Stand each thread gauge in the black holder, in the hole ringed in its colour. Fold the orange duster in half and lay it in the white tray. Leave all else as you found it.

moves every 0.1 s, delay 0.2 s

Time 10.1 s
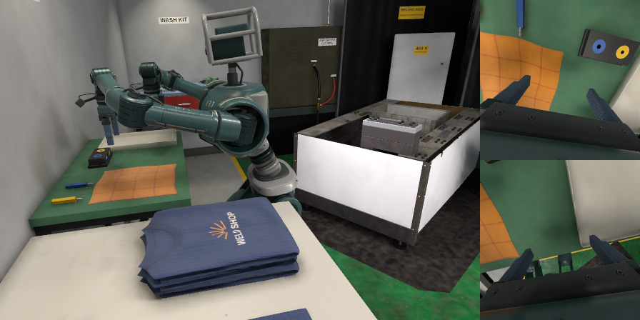C522 R410587574500600500482500598110e414552645 L384588527501600500481501598110e427548467

hold
hold
hold
hold
R501493503500500500460e505492504 L497497491500500500460
R502485508500500500460e510486507 L494496479500500500460
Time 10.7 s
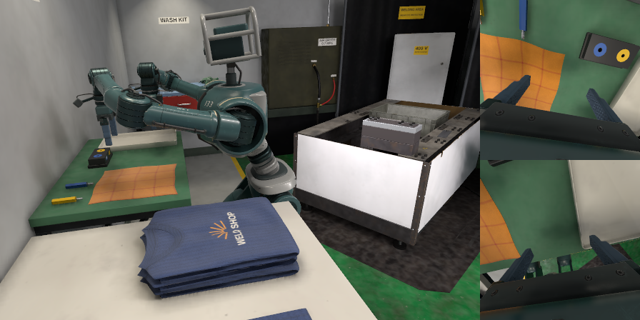C522 R410587573500600500482500598110e414552645 L384587527501600499481501598110e427548467

R504481518500500500460e515491515 L490501466500500500460
R507483528500500500460e519499522 L487508456500500500460
R508490534500500500460e523505526 L486513452500500500460
R508497534500500499467 L486515452500500500463
R506506525 L486517454
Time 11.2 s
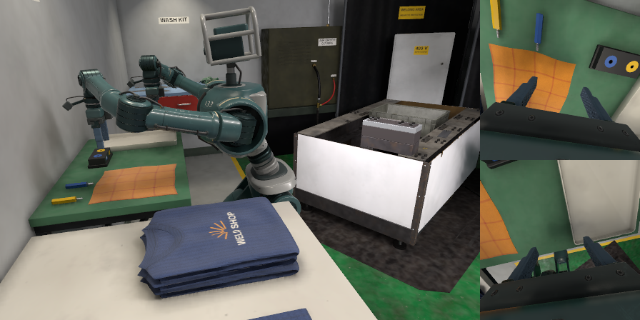C522 R413579583500600500482500598079e423549655 L379589510501600500481500598076e431550456

R503511514 L486518454
R501507505 L487520454
L487521454
L487523456500500501500
L487524459
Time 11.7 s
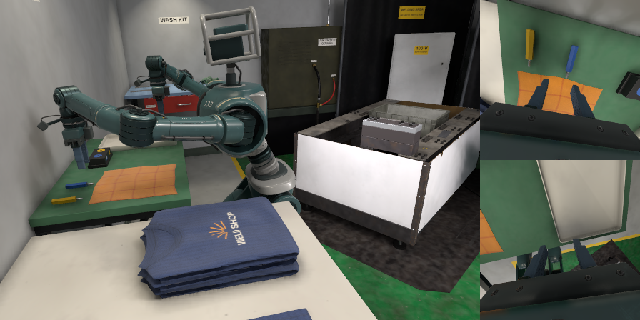C522 R415582592500600500482500598050e429553661 L372599484501600500481500598044e436557445

L491522470
R500501500 L495517483
L498509492
hold
L500501500
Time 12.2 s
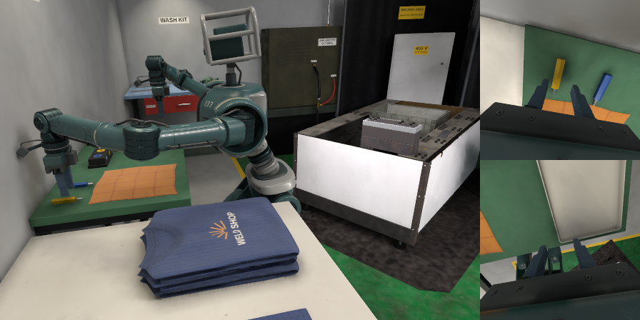C522 R415582592500600500482500598050e429553661 L368610468500600500481500598044e438562441

hold
hold
hold
L500499501
hold
hold
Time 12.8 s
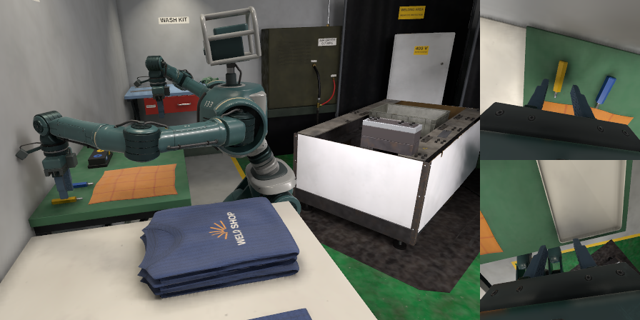C522 R415582592500600500482500598050e429553661 L368610468500600500481500598044e438562441

hold
L497505498500499500485
L494510496
L495513497
L498513498
L500510499
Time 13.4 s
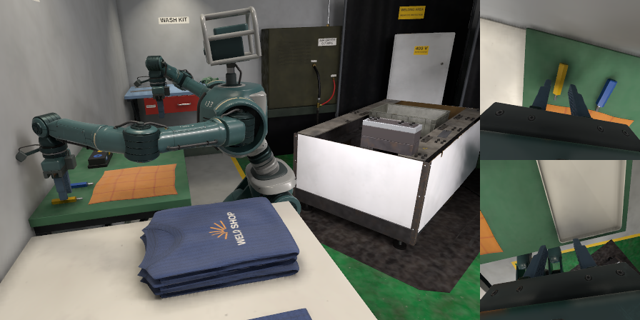C522 R415582592500600500482500598050e429553661 L366613467500600500480500598029e437564442

L500506500
hold
hold
L500500500500499500471
hold
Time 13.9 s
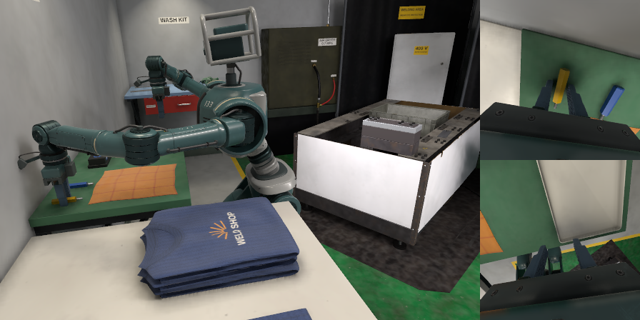C522 R415582592500600500482500598050e429553661 L366617466500600500480500598029e437565442

hold
hold
hold
hold
L503495506
L508490514500501500500
